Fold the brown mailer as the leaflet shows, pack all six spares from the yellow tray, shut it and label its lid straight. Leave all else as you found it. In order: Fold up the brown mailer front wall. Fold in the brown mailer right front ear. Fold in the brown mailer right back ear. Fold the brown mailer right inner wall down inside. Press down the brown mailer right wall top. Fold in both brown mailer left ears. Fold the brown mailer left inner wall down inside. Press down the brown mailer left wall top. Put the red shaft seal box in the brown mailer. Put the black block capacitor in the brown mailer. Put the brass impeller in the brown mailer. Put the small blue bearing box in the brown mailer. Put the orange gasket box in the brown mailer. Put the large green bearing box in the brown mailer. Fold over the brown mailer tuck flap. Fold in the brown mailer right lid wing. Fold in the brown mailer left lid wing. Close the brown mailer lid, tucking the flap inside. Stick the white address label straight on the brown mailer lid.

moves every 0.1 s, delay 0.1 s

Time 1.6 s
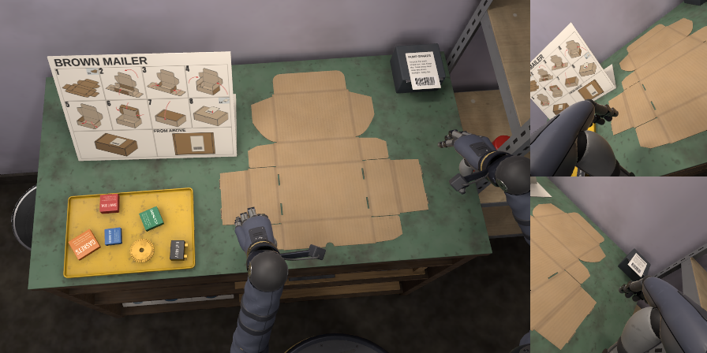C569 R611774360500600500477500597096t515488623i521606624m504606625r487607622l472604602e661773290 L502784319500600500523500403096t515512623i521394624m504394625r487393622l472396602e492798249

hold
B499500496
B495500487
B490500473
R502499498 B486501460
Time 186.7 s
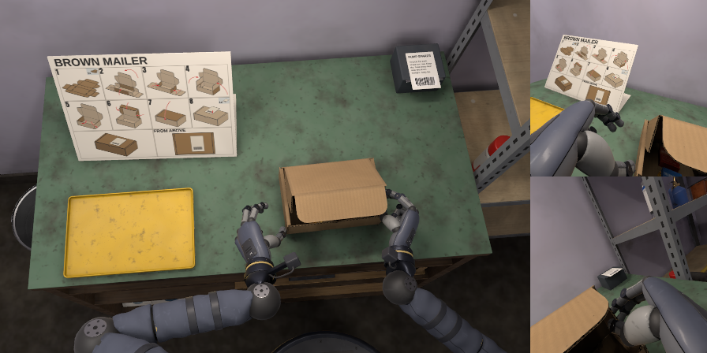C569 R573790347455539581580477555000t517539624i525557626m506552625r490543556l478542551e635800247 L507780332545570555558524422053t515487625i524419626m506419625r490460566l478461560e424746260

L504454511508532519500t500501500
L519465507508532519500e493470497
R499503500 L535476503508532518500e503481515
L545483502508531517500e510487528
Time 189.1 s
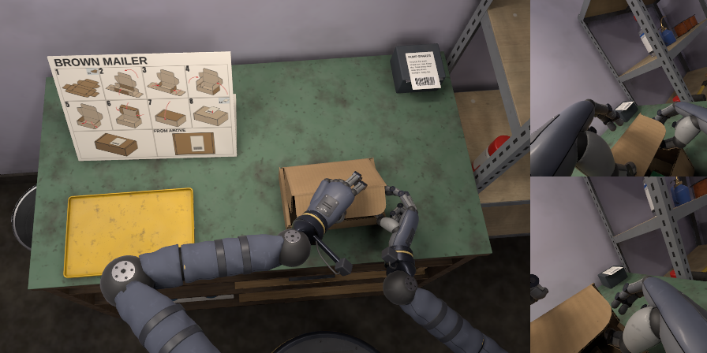C569 R573791346454540580579477557029t515525624i524569625m507568625r490541564l478540558e636800247 L550771339540584536453553429057t515489624i524417626m506417625r490460566l478461560e440736288

Rr500500502
hold
R501500497499498500500r500500501l501500501
R505500483496491497500r500500501 Lt498501501
R512499471491485493500l500499501
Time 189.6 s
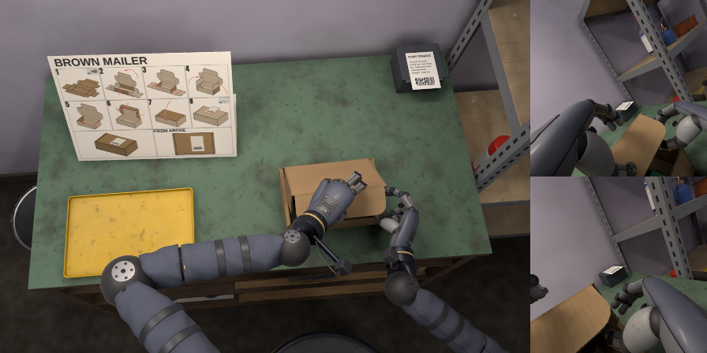C569 R573791343451543576576478562029t515525624i524569625m507568625r490540566l479540559e640798245 L550771340540584536453553429057t516489624i524417626m506417625r490460566l478461560e440736288

R526494479484486490500l500499501e555471508
R537490495478489489500t500498500i500501500m500502500e554463528
R524493509478485488500e544461539
R502498516482477487500
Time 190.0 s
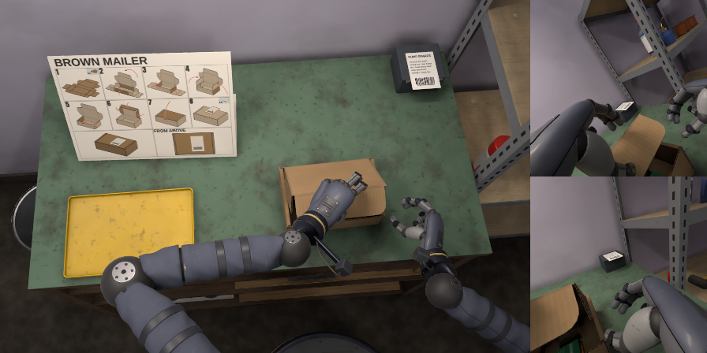C569 R584789338446568549557487581031t515523624i524570625m507570625r490540566l479539560e662784254 L551771339540584536453553429057t514489625i524417626m506417625r490460566l478461560e440736288

R489501519485473487500 Lt500501499
R486503520486472488500
R485503521487471489500
R484503520487472489500
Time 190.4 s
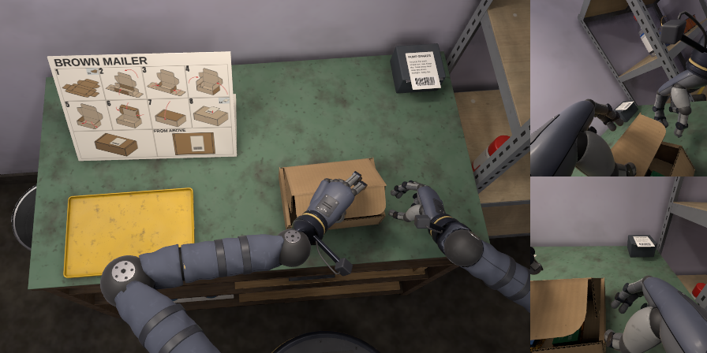C569 R579791345448585511518499598032t515523624i524570625m507570625r490540566l479539560e666772273 L550771340540584536453553429057t515490624i524417626m506417625r490460566l478461560e440736288

R488506514491481493500
R494511506496491497500
R499514500
R500514499 Lt499500500
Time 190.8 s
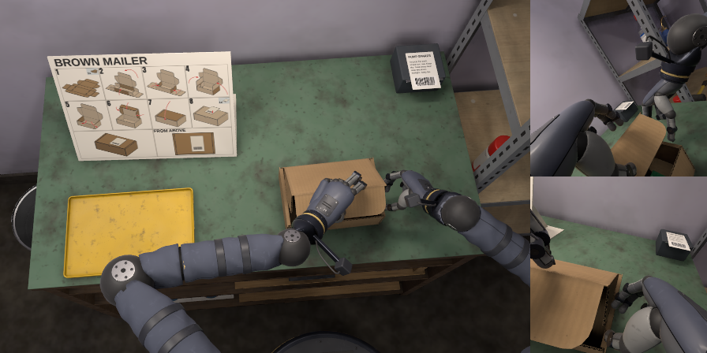C569 R576795348454589494500507600032t515523624i524570625m507570625r490540566l479539560e663769280 L550771340540584536453553429057t515490624i524417626m506417625r490460566l478461560e440736288

R500510500
hold
R499506500t498501500i499501500 Lt501500501
hold
